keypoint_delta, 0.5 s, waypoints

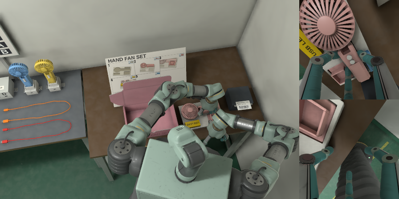R 336 1482 544, 0 100 0, 21 0 -98, 88, tips 0 -52 147, 45 26 146, -45 26 146. L 307 1465 695, -1 100 7, -20 -8 98, 48, tips 0 32 152, 26 -19 147, -26 -19 147. Base. Camera 2299, 0 89 46, 100 0 0

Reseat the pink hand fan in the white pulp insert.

R500500500499500504501500495t500500500i500500500m500500500 L500501497504501482498498512t500485497i501513498m502514497 B500500500
